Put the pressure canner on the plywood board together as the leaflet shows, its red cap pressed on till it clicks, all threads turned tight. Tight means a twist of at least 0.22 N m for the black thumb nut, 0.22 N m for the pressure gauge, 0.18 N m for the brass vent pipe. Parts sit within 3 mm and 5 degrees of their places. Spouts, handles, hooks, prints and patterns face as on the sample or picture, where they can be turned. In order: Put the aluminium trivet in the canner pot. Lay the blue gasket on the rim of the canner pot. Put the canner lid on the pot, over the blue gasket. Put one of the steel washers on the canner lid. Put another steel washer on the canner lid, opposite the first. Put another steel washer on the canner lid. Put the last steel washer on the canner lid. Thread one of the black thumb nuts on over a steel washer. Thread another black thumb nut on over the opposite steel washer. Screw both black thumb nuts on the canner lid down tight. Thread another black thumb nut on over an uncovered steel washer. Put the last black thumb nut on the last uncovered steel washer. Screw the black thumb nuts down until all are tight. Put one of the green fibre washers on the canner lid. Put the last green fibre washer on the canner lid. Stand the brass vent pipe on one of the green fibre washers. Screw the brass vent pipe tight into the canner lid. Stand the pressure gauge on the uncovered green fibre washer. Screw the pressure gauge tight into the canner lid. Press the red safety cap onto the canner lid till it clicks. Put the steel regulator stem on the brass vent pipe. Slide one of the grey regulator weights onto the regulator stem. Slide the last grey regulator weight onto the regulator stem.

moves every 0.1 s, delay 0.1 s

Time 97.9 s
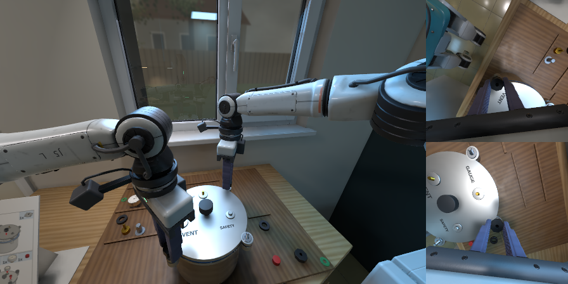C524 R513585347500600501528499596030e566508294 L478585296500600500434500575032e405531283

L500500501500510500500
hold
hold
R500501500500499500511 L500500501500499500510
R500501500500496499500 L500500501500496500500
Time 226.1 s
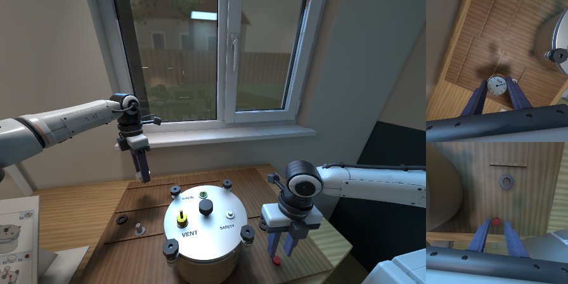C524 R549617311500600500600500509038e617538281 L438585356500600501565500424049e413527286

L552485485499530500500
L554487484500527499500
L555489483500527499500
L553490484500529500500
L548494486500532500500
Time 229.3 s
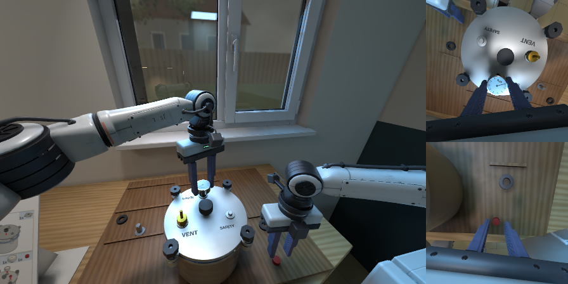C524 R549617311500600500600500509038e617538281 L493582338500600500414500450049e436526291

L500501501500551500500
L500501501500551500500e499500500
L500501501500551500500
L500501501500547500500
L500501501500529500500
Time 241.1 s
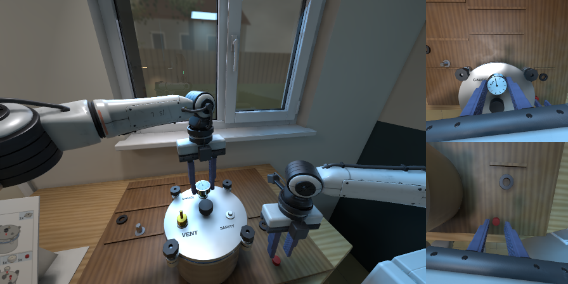C524 R549617311500600500600500509038e617538281 L493583338500600500597500524049e436519289

L500500500500554500500
L500500500500554500500
L500500500500554500500
L500500500500554500500
L500500500500554500500
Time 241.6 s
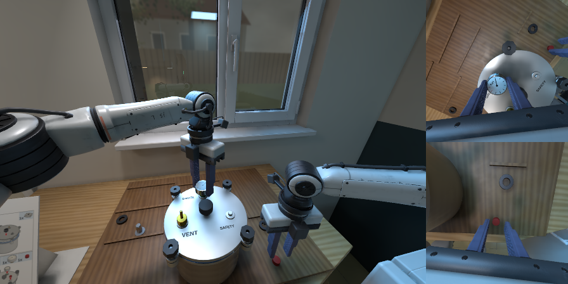C524 R549617311500600500600500509038e617538281 L493583338500600500570500429049e436523290

L500500500500554500500
L500500500500554500500
L500500500500554500500e500500500
L500500500500554500500
L500500500500554500500
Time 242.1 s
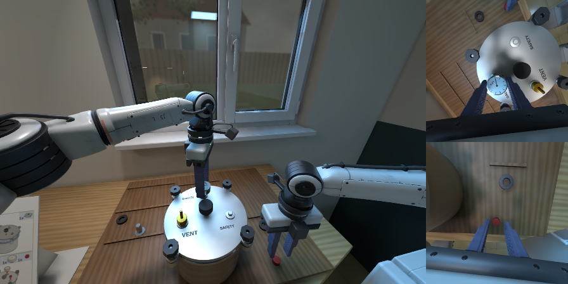C524 R549617311500600500600500509038e617538281 L493583338500600500464500407049e436525290

L500500500500554500500
L500500500500554500500
L500500500500554500500
L500500500500554500500
L500500500500554500500
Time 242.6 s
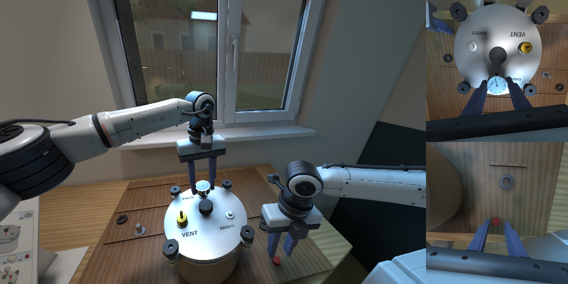C524 R549617311500600500600500509038e617538281 L493583338500600500401500484049e435527291

L500500500500550500500
L500500500500531500500
hold
hold
L500500500500500500500
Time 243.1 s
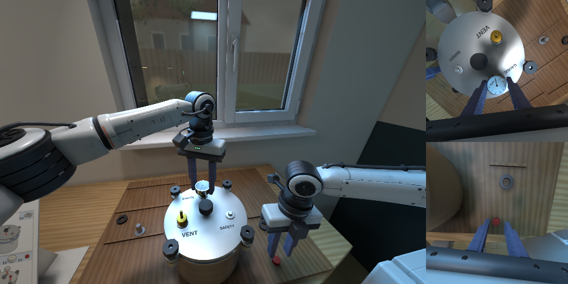C524 R549617311500600500600500509038e617538281 L493583338500600500405500532049e435528291

R500501500 L500500500500500500510
R500505500 L500500500500499500509
R499510499 L500500500500497500500
R499515498 L500500500500488500500
R499518498500501501500 L500500500500477500500
R499514499 L500500500500465500500
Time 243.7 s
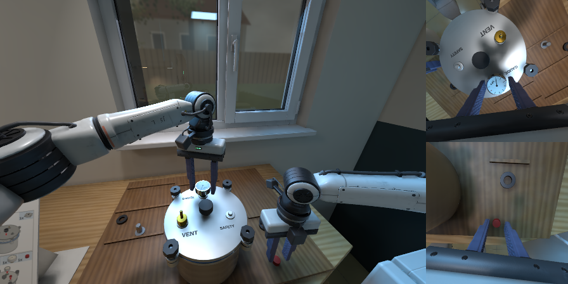C524 R549622310500600500600500509038e616540281 L493583338500600500402500519058e435528291

R500509500500500500500 L500500500500455500500
L500500500500451500500
R500501500500500500462 L500500500500450500500
L500500500500450500500
L500500500500450500500e500493498
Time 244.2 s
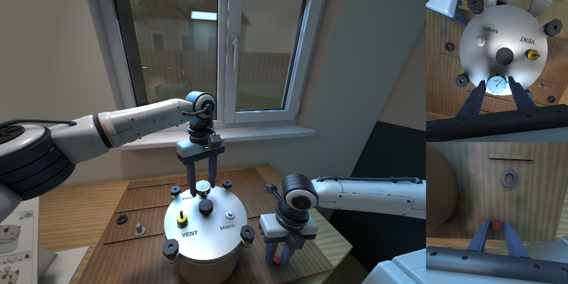C524 R548626310500600500600500508038e616542282 L493583338499600500423500436058e435527291

L500500500500450500500
L500500500500450500500
L500500500500450500500
L500499500500450500500
L500499500501450500500
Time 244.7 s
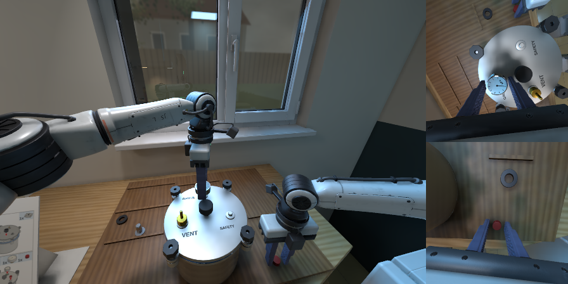C524 R548626310500600500600500508028e616542282 L493583338499600499509499400058e436525290

L500500500501450500500
L500501500500450500500
L500500500500450500500
L500500500500450500500
L500500500500450499500
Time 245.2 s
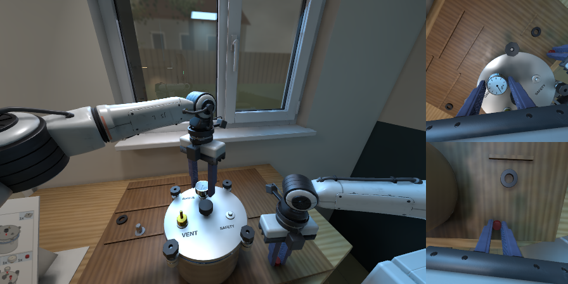C524 R548626310500600500600500508021e616542282 L493583338499600500587500451058e436523290

L500500500500450500500
L500500500500451500500e501492497
L501500500500451500500
L500499500500450500500
L500500500500450500500
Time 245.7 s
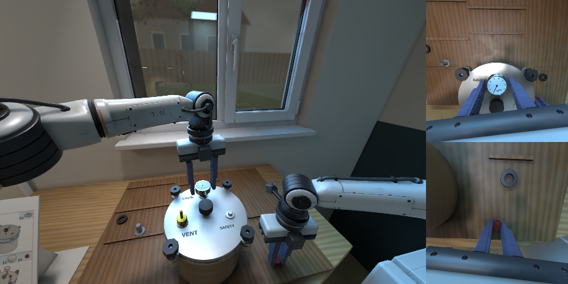C524 R548626310500600500600500508021e616542282 L493583338500600500590500543058e436519289

L500500500500450500500
L500500500500450500500
L500500500500450500500
L500500500500450500500
L500500500500452500481
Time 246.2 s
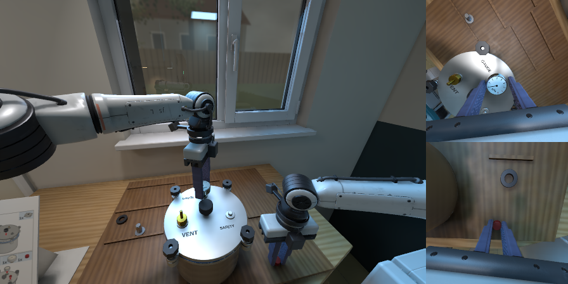C524 R548626310500600500600500508021e616542282 L493583338501600500516500599058e437516287

L500500500500461500500
L500500500500472500500
L500500500500486500500
L500500500500501500500
L500500500500524500500
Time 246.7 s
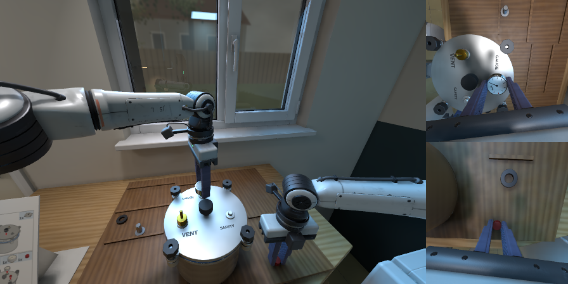C524 R548626310500600500600500508021e616542282 L493583338500600501464500593048e438514286

L500500500500544500500
L500500500500552500500
L500500500500554500500
L500500500500554500500
L500500500500554500500
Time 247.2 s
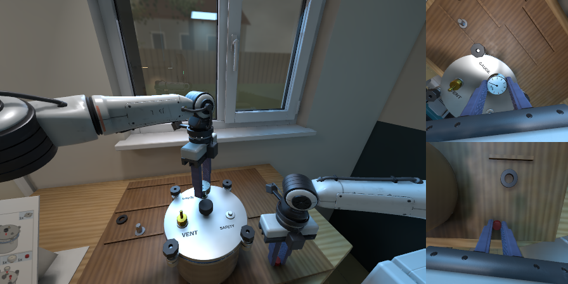C524 R548626310500600500600500508021e616542281 L493583338501600500548500588048e436517288

L500500500500554500500
L500500500500554500500e500503501
L500500500500554500500
L500500500500554500500
L500500500500554500500
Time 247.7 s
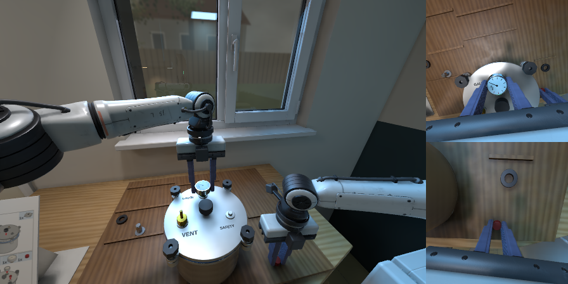C524 R548626310500600500600500508021e616542282 L493583338500600500600500503048e436520289

L500500500500554500500
L500500500500554500500
L500500500500554500500
L500500500500554500500
L500500500500554500500
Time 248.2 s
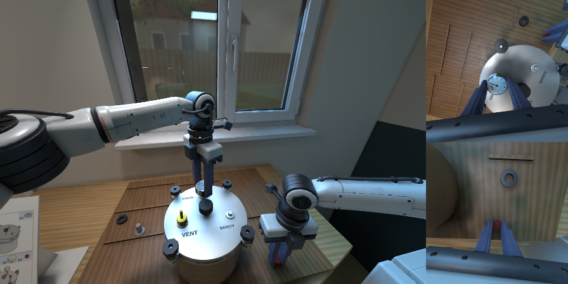C524 R548626310500600500600500508021e616542281 L493583338500600499553500415048e436523290

L500500500500553500500
L500500500500554500500
L500500500500554500500
L500500500500554500500
L500500500500554500500
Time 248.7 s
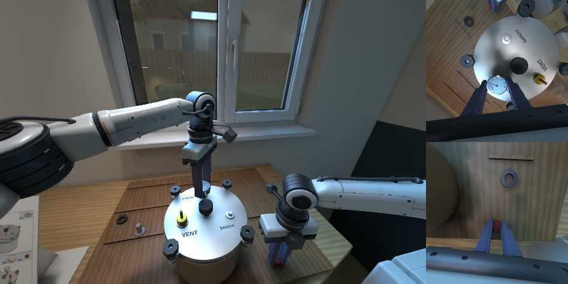C524 R548626310500600500600500508021e616542282 L493583338499600500454500411048e436526291

L500500500500554500500
L500500500500554500500
L500500500500554500500
L500500500500554500500
L500500500500550500500
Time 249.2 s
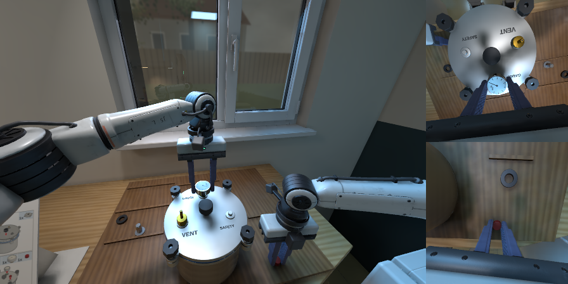C524 R548626310500600500600500508021e616542281 L493583338500600500400500495048e435528291

L500500500500531500500
hold
hold
hold
L500500500500499500510
L500500500500496500500e500496499
